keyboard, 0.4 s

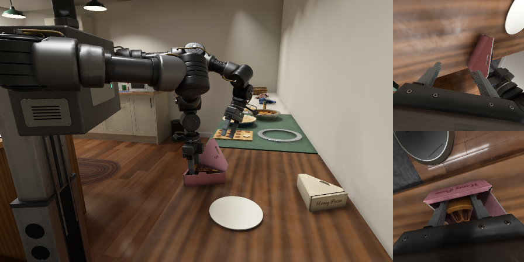R -16 414 849, 7 100 -2, 31 0 95, 55. L 137 304 978, -35 91 -23, -50 -39 -78, 80. Base. Camera 1320, -1 28 96, 100 2 0

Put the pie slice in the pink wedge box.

R> d1 f16 w1 x2
